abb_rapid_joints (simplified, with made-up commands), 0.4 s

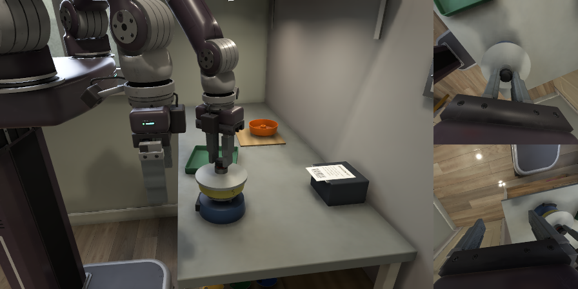R joints 29 16 28 122 0 13 -29, 300 -323 207, 0 0 -100, 0 100 0, 94. L joints -44 57 11 74 0 38 -84, 412 -153 145, 1 0 -100, 78 -62 0, 27. Torso joints 756. Base. Camera 363 -721 437, 7 91 -41, 100 -8 -2
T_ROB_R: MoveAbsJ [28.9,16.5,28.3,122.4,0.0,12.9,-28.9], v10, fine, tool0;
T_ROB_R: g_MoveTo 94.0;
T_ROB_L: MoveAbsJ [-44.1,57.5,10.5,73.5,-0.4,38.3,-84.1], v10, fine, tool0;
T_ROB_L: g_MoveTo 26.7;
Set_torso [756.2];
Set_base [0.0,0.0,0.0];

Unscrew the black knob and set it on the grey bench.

T_ROB_R: MoveAbsJ [28.8,16.4,28.2,122.4,-0.1,13.1,-28.7], v10, fine, tool0;
T_ROB_L: MoveAbsJ [-44.1,57.3,12.0,73.7,-0.8,36.6,-32.2], v20, fine, tool0;
T_ROB_L: g_MoveTo 16.9;
